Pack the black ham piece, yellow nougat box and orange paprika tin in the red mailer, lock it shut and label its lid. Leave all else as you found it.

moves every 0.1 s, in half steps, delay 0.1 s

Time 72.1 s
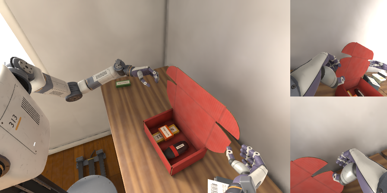C543 R572624312499528596600500501033t515523624i521570625m504571626r488571622l473573609e477620224 L505629412550534420415537463032t515477624i521430625m504429625r488429622l472427609e386646418

R498500502 L527494509480472517500
R498500502 L529492507480472517500
R498500502 L530492500480472515500
R498500504 L532490496482472514500
L535490492484470514500
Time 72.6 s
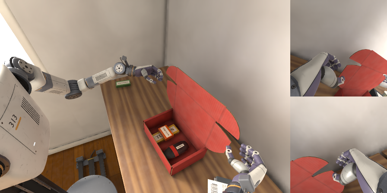C543 R572624313499528596600500501033t515523624i521570625m504571626r488571622l473573609e478620224 L513627415564528429424516438032t515477624i521430625m504429625r488429622l472427609e386644420

R500502502 L537490492486470514500
R500502502 L529492492489476509500
L520494496491484507500
L510498499
R498498502
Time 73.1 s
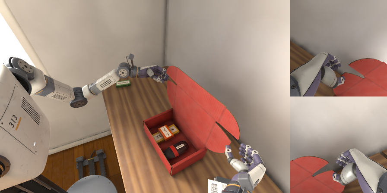C543 R572624313499528596600500501033t515523624i521570625m504571626r488571622l473573609e478620224 L521624413576527441438501421032t515477624i521430625m504429625r488429622l472427609e396650409

hold
hold
hold
L500500500500498500500e492492521
Le482476551
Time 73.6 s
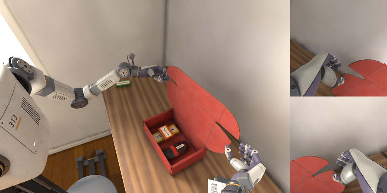C543 R572624314499528596600500501033t515523624i521570625m504571626r488571622l473573609e478620224 L522624413576527441439500421032t515477624i521430625m504429625r488429622l472427609e397650408

Le478464567
Le478456569
Le482452565
Le485450558
Le488450554
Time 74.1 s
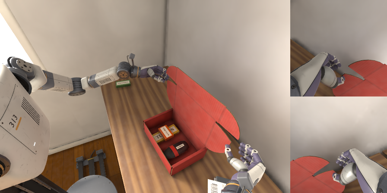C543 R572624314499528596600500501033t515523624i521570625m504571626r488571622l473573609e478620224 L522624414577527442440500420032t515477624i521430625m504429625r488429622l472427609e392641423

Le493462541
hold
hold
hold
R490500517t500501500i500498500m500497499r500497500l500498500 L508500483t500498500i500501500m500502500r500502500l500502500
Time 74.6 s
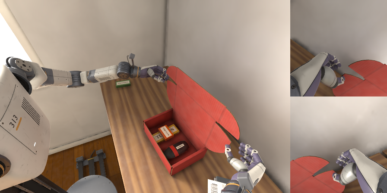C543 R572624314499528596600500501033t515523624i521570625m504571626r488571622l473573609e478620224 L522624414577527442440500420032t515477624i521430625m504429625r488429622l472427609e390633431

R482500534t500502500i500499500m500498499r500494500l500494500 L516500466t500497499m500500501r500505500l500505500
R479500541t500507499i500497499m500497499 L521500457t500492499i500503500m500501500
R480500539t500504500i500496500m500496500r500495500l500495500 L520500461t500496500i500504500m500505500r500505500l500506500
R482500534r500495500l500495500e506492503 L516500466i500504500r500505500l501506500
R487500528t500502501m500496501r500495500l500495500e506492503 L513500472t500498501i500504500m500505500r500505500l501506500
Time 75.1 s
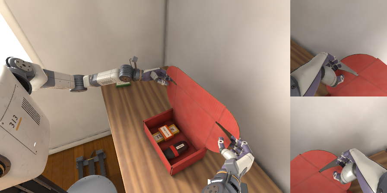C543 R567624322499528596600500501024t515528624i521567625m504566625r488564622l473567609e479620224 L526624405577527442439500420023t515471624i521433625m504433625r488435622l472433610e395637426

R492498515i500496500m500496500r500495500l500495500 L508500485t500497500i500504500m500505500r500505500l500506500
Rt500503500i500496500m500495500r500495500l500501500 Lt500496500i500504500m500505500r500505500l500501500
Rt500505500i500496500m500495500r500495500l500502500 Lt500495500i500504500m500505500r500505500l500499500
Rt500505500i500496500m500495500r500495500 Lt500501500i500504500m500505500r500505500
Rt500504500i500496500m500495500r500494500 Li500504500m500505500r500505500
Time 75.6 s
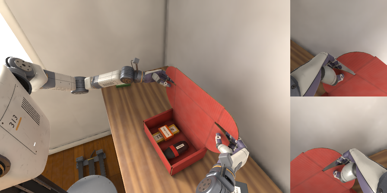C543 R566624325499528596600500501014t515532624i521562625m504560625r488557622l472565609e479619225 L527624402577527442439500420013t515468625i521439625m504440625r488443622l473437610e398639423

Rt500505500i500496500m500495500r500499500 Lt500502500i500505500m500505500r500505500
R500502500500502500500t499500500i500496500m500495500r500500499 L498500498i500505500m500505500r500501500
R492502499498508500500i500495500m500495500 L493500495502492502500i500505500m500505500
R482502498496516500500t500499499i500495500m500496500 L488500487502482504500i500505500m500504500
R474500499494524501500i500495500 L484500482503474506500t500496500i500501500m500501500r500501499l500501500
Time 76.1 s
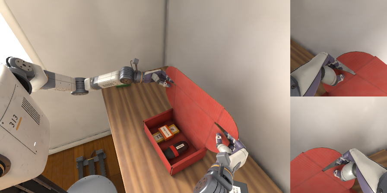C543 R565624325503529596600500497006t515533625i521555625m504553626r487556622l472565609e479618224 L526624402578529445442500418008t515470625i521446625m504448625r487445622l473437610e398640422

R470498500494528501500t501505499i500499499m500499499l500499500e455578526 L479498478503470506500t501490498i500503499m500501499r500502499
R470498500494534501500t501511498i500498499m500499499 L481498476503468506500t501485495i500505497m500502498
R466498504494538503500t502515496i500496498m500497498r501497499 L483498472503464506500t502484495i500506497m500503498l500503499e521536423
R465498508494540503500t501514496m500495497l501498499 L484498466501462506500m500505498r501504498e530530418
R465498512494540503500i499495498m501493497r501495498l501497499 L489498461501460508500t501489497i499504499r501505498l501503499e537520423
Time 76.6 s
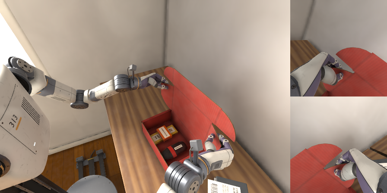C543 R558624324529535589595500469000t515537624i521552625m504553626r487558622l472566610e469635230 L522624397589534470468500405000t515464623i521450624m504448625r487444622l472437609e400650405

R466498518495538505500 L495498456501462508500i499505498m501506497e546504444
R463500525495538505500m501492496l500500501 L497500456501462508500i499506498m501507497r500503499e554490467
R457504525495536505500i500494497r500498499l500501500 L492504453499464506500i499507497e553486473
R448510522495534505500t501509497i500493497 L486510447499466506500e547488468
R441520513497526504500m500493497l500499500 L471520447501472506500e524496467
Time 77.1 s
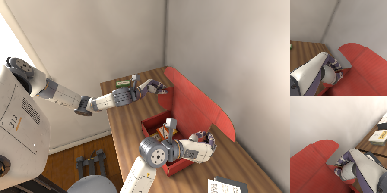C543 R550624327557540572579500438000t515539623i521552624m504552625r488554620l473564609e461648249 L519625388592540502502500400000t515462623i520448625m504449625r487447621l473439609e411651393

R437528499498516504500l499500500 L460530452500482504500e496510470
R441538491498508502500 L455538459e473520479
R446546486498502502500 L454546465e460522489
R452554486i499494498 L456552473
R458560487 L461558476t499491497i500508497m500504498l500499500
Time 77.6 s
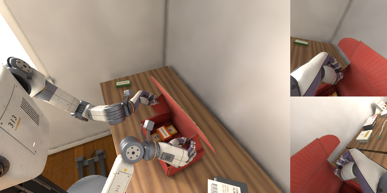C543 R535632323565541564571499429000t516538624i521553624m504551625r488554620l472564609e449655252 L507632379590541513514500401000t516463624i520448625m504449625r487447621l473439609e409654387

R462564488i499493497m500495497 L467564478
R469568492e452508466 L474566481
R474566499 L479564490
R477558511 L486556504e466504516
R481542526500502502500 L492540519500504504500
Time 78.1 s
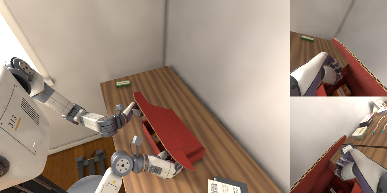C543 R526646319565541564571499429000t516538624i520553624m504551625r488554620l472564609e435658243 L498647375590541512514500401000t515463624i521448625m504450625r487447621l473438609e396658386

R485522542498504502500t499510497i500494498m501496498l501500500 L498520534500506502500e475498527
R488510552498504502500 L502508546498508502500e475498527
R490506554498502502500e511506543 L502502552
R490506552498502502500t498510496i500491496m500498499e526500531 L502502550500506502500
R490504550500502502500e536496528 L502502548500506500500
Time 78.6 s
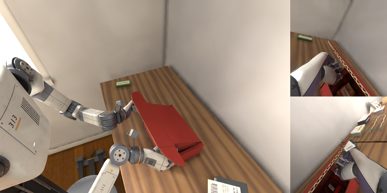C543 R523650328567541561567500426000t516538624i520554625m504550624r488554620l473564609e432660251 L498650385590542508509500400000t515464624i521449624m504450625r487447621l473438609e390658393

R488504552500504502500e536494530 L502502548500506500500
R488504552498504502500t497509496i500492497e527494537 L502502548500506500500t499490497m501502499
R490504552498502502500e513498543 L502502548500506500500
R490506548498502502500e505500542 L501502544500506500500
R492504535e502500532 L502502530t499488496i500508497m500503498
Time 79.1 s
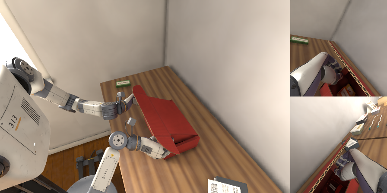C543 R520650339570541558564500423000t516538624i521554624m504550624r488554620l473564609e439659259 L498650397591542503504500400000t515464624i520449624m504450625r487447621l473438609e385655404

R496504521 L502502514
hold
hold
hold
L500500498t499491497i499507497m500503499
L496498497t499496499i499503499m500501500
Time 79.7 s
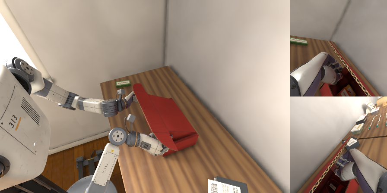C543 R520650342571542557563500422000t516538623i521554624m504550624r488554620l473564609e439659263 L498650400591542503503500400000t515464624i522449625m504450624r487447621l473438609e383653407

L483494494t500501500i500499500m500499500r500499500l500499500
Rt496509497i499491497m500498500 L467488492
L456490503498506498500t500503500i501498500m500498500r500497500l500497500
L456498519498510496500t500505500i500497500m500496500r500495500l500495500
L463510545497516492500t500517500i500482501m500480501r500483500l499485500e431462561
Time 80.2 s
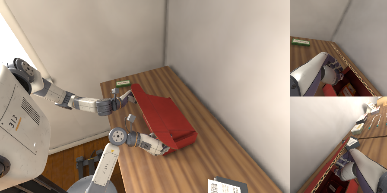C543 R520650342570542558563500423000t515537624i521552624m504550625r488554620l473564609e439659263 L491649399591542500500499400005t515467624i522447625m504448625r487445621l473436609e378653408

L476518565495520493500t500506500i499492500m500491500r500493501l500496500e428446575
L482520583489524495500t500513500i499484500m500485500r500487501l500488500e430426585
L489512592486526498500t500519500i500479500m500479500r500479500l500481499e437420578
L498496599484528504500i500477500r500478500l500480499e457412578
L508480600481528510500i500483500m500484500l500488499e482392587
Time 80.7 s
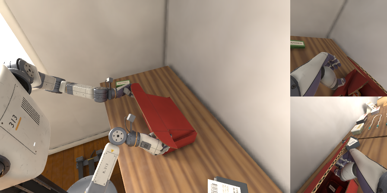C543 R520650342570542558563500423000t514537624i521552624m504550625r488554620l473564609e439659263 L486652418590537478480491402050t515487625i521422626m504423626r487422622l472415609e360638426

L521458590480524517500m500492500r500492500e511374591
L529444575480520520500
L535430554481518524500
L537422536479514529500
L540414511480512531500
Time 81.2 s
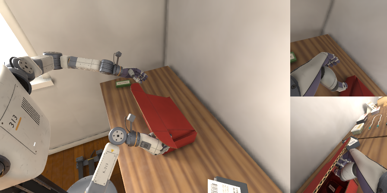C543 R519650342570542558564500423000t514537624i521552624m504550625r488554620l473564609e439659263 L492639436577545455465470411070t515496624i521411626m504411626r487410622l472408608e363609446

L539414489480512531500
L536414465480510531500
L530416446481508530500
L519430427483504530500
L506446415486502532500
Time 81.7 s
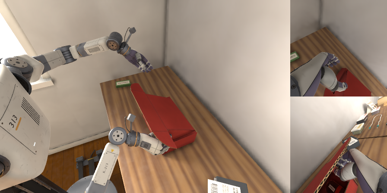C543 R519650342570542558564500423000t514537624i521552624m504550625r488554620l473564609e439659263 L500617429559554440470446421070t515496624i521411626m504411626r487410622l472408608e382603449

L490476415488500532500
L477500422490498531500
L473518443491496525500
L480520466494496515500
L488516485
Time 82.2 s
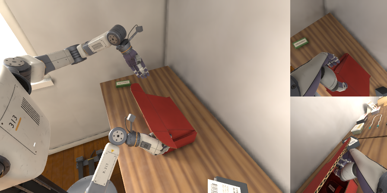C543 R520650342570542558564500423000t514537624i521552624m504550625r488554620l473564609e439659263 L495614410546561436487433427070t515496624i521411626m504411626r487410622l472408608e398602447

hold
hold
hold
hold
L481514506500498502500
L461530509498494504500e457496511
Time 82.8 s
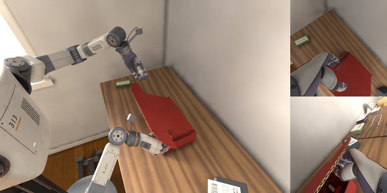C543 R520650342570542558564500423000t514537624i521552624m504550625r488554620l473564609e439659263 L494615408545561435488432427070t515496624i521411626m504411626r487410622l472408608e398602447

L454546502497494508500
L460554489497496510500
L473554473497498512500
L484548464495500513500
L493538457495500511500
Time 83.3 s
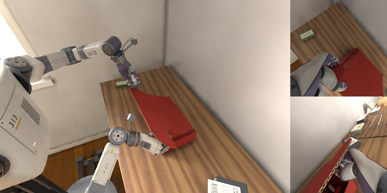C543 R520650343570543558564500423000t514537624i521551624m504550625r488554620l473564609e439659263 L484628406542564436497430428070t515496624i521411626m504411626r488410622l472408608e390604448

Rt498508498i500494498 L499528456497500508500r500501500
R498498500t499503499i500498499m500499499 L503518461497500508500
R496498498t500499500i500501500m500501500r500501500l500501500 L504512467
R483492492t500497500i500503500m500503500r500504500l500504500 L504506479498500504500
R470486481t500500499i499500500m500501500r500501500l500501500
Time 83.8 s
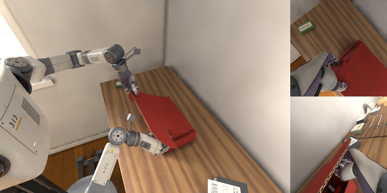C543 R519650342570543558564500423002t514535624i521553624m504552625r488554620l473564609e439659263 L484634396538565434502428430071t515496624i521411626m504410626r488410622l472408608e395608445

R472488465502498504500t500498500i500502500m500502500r500502500l500502500e497500460
R486498453505496507500t500492500i500509500m500513500r500509500l500508500e505496443 Lm500501499
R509508444506492513500t501485501i500515501m500520501r500515501l500513500e506492435
R527516440506490517500t501497500i500507501m500508500r500506501l500502500e508488433 L502502498
R537516437508488517500t501490500i500514501m500513500r500511501l500509500e514482428 L494516497500498498500m501501500
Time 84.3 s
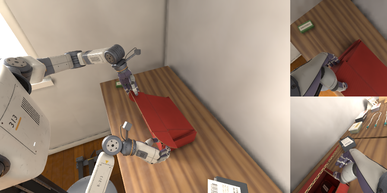C543 R516649332564545562567507426025t514525625i521564625m504567626r488566621l473575609e438659253 L484634396537565434502428430071t515496624i521411626m504410625r488410622l472408608e396608445

R543516434508488519500t500482500i500522500m501514500r500516501l500517499e517478425 L485530494502498496500
R552512433509488521500t500479500i500523500m500522500r500517501e527470426 L481540492503498494500
R563508434507486523500r500513500l500510499e540462429 L481542492
R570494447507486525500i500506500r500510499e556456447 L483542492503500496500t500496500m499501500r500505500l500505501
R573478467505484528500 L487542493503498494500t500492500i500503500m499502500
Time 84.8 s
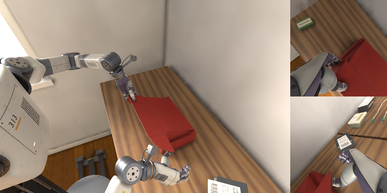C543 R529653315547551572572525435067t515506625i521588626m504588626r488585622l473592608e444652233 L480642394541565436501429429072t515497624i521410626m505410625r488410622l472408608e391611445

R566456492504484530500 L487544495501498494500
R548444516500484530500r500501500 L487544495502498496500i500504500m500504500r500503500l500502500
R522436536497482529500 L490544497503498496500r500503500l500502500
R500438546497482529500 L492544497503498494500r500503500l500503500
R471448548499484528500e558470543 L492544497503498494500t499498500m500502500r500503500
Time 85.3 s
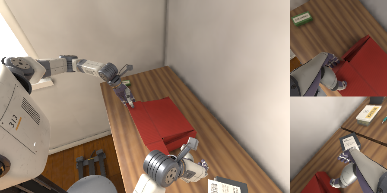C543 R540640318521559578572545447070t515504624i521589626m504589626r488590622l473592608e464641235 L478653393545564438498431427063t515491624i521413626m504413625r488417622l472415609e385614445

R451462544499486526500 L492544497502498496500l500502500
R431484532499488524500 L496534498502500496500t500499500e490504499
R418502524500492520500 L498524498
R413522512500496514500 L500518500502498498500t499500500
R414534504501500510500 L500518498
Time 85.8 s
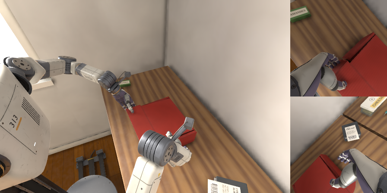C543 R523635327501561579565560453070t515504624i521589626m504589626r488590622l473591608e472638243 L476662393548564439496433426062t515492624i521414626m504414625r488419622l472417609e381616444

R423540495503502506500 L500518500502498498500
R431540492502502504500 L498516500t501500500
R447534492500502502500 L500510498500500498500
R461526495500502502500 L500504498
R481514496 L500502500
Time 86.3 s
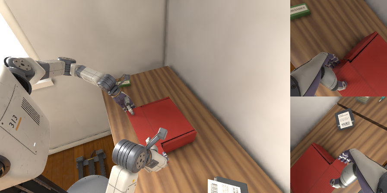C543 R505644326500561580562563453070t515504624i521589626m504589626r488590622l473591608e460646239 L476665393550563440495433426063t515492624i521414626m504414625r488419622l472417609e380618444

Lt499500500
hold
hold
hold
R505522495500498502500
R509544493498496504500e485498480
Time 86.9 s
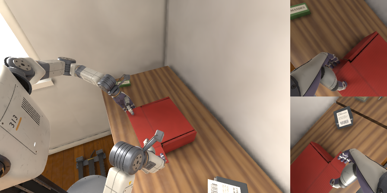C543 R503645325500560580562563453070t515504624i521589626m504589626r488590622l473591608e458647237 L476666393550563440495433426063t515493624i521414626m504415625r488419622l472417609e380618444

R504558498497498506500e482502484
R499560506497500506500
R492556517497502506500 Li500499500
R489546525497502506500 Lt500499500
R487534530499500506500
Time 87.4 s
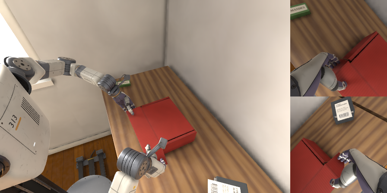C543 R504659326496562578559565452070t515504624i521589626m504589626r488590622l473591608e453649236 L476666393550563440496433426064t515493624i521414626m504414625r488419622l472417609e380617443

R487526528500500504500
R489520525504500502500 L500506498498498496500
R490518521506500501500 L498512496495498491500
R492518519510500501500m501500500 L497514494495498489500
R494518517512500499500 L497512494496498486500
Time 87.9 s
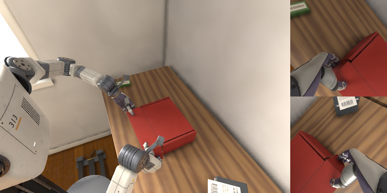C543 R501666333494561579557567453070t515504624i521589626m504590625r488590622l473591608e451652240 L476667392552561440494432427063t515492624i521413626m504414625r488419622l472417609e378618443

R497514510509500495500 L498510496499498488500
R498508504505500491500 L500506498501500492500
R500504500503500494500
hold
R502500500m499500500
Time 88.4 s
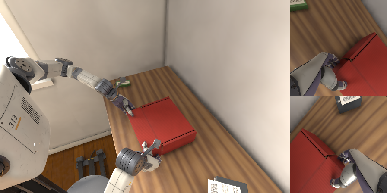C543 R500668335496555583560568458070t515504624i521589626m505589625r488590622l473591608e446653239 L476668392557555440489432427064t516492624i521413626m504414625r488419622l472417609e374619443

hold
Ri501500499
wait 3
R500502502502500500500i499500501 L500500500504498500500
R500504502504500500500 L500500500506498499500
R502506500507500493500 L502504500507500495500
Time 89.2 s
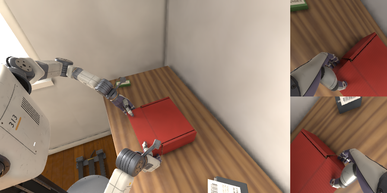C543 R500668335496555584560568458070t515504624i522589625m504590625r488590622l473591608e446653239 L476668392558556440489433427064t516492624i521413626m504414625r488419622l472417609e375619443

R502506500507500489500m500499499 L502506500507500489500
R500506502509498495500 L502508498499500490500
R500506504510498501500e494498487 L502506500491502493500
R500506502510498503500 L502506500489502495500
R500504500506498503500m500500501
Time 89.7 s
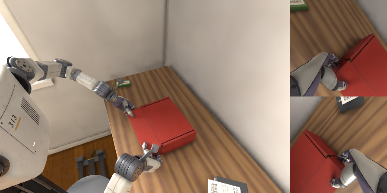C543 R500669336498549587563568463070t515504624i521589626m504589624r488590622l473591608e443653236 L476669392561553441485434426064t516493624i521413626m504415625r488419622l472417609e372620442

R500500500500500500500i501500499 L502502500502500500500
R500496500492502497500 L500498500508500503500
R500496500490502497500 L500498500509498505500
R502498500 L500498500506498503500
R502500500498500496500i500500501 L500500500506500499500
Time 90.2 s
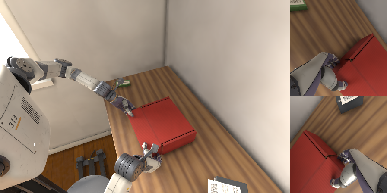C543 R500669336498550586563567462070t515504624i521589625m504589625r488590622l473591608e443653236 L476669392561554442486435425064t516493624i521413626m504415625r488419622l472417609e373620442

R500502500 L502502500504500498500t498503500i500498500m500496500r500491500l500491499
R500504502506500497500 L502506500497500494500
R500506502512498501500 L502508500493502493500t498504500
R500506502510498503500 L502506500491502493500t498502500
R502504500506498501500i499500500
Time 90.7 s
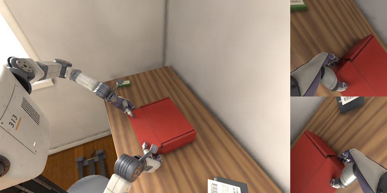C543 R501670336499548588565567464070t515504624i521589626m504589625r488590622l473591608e442653235 L477670392562552441483436425070t516496624i521411626m504411625r488411622l472408608e372620442

R500500500500500500500 L500500500500500500500t498500500
R500498500494502497500m501500500 L500498500506498503500t498499500
R500496502492502497500 L500498500509498505500
R500498500492502497500 L500498500508498503500t498498500
R500500500496502497500 Lt499497500
